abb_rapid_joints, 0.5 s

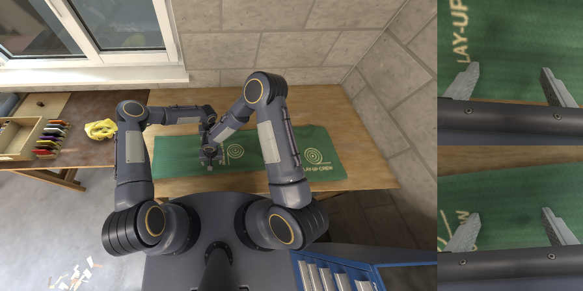R joints -20 70 9 104 -62 30 82, 374 21 791, 0 0 -100, -5 100 0, 80. L joints 10 82 41 79 -80 63 -114, 518 25 793, 0 0 -100, -5 100 0, 80. Torso joints 588. Base. Head -2 61. Camera 40 -2 1584, 48 -2 -88, -4 -100 0
T_ROB_R: MoveAbsJ [-20.2,70.1,9.0,103.7,-62.4,30.2,82.1], vmax, fine, tool0;
T_ROB_R: g_MoveTo 79.9;
T_ROB_L: MoveAbsJ [10.2,82.4,41.5,78.7,-79.8,62.6,-114.1], vmax, fine, tool0;
T_ROB_L: g_MoveTo 79.7;
Set_torso [587.9];
Set_base [0.0,0.0,0.0];
Set_head [-2.4,60.9];

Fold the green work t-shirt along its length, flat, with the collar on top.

T_ROB_R: MoveAbsJ [-20.7,72.4,7.4,102.7,-63.6,28.3,83.2], vmax, fine, tool0;
T_ROB_L: MoveAbsJ [10.2,84.3,40.0,77.3,-80.8,60.9,-114.2], vmax, fine, tool0;
Set_base [0.0,0.1,0.0];
Set_head [-2.5,60.9];
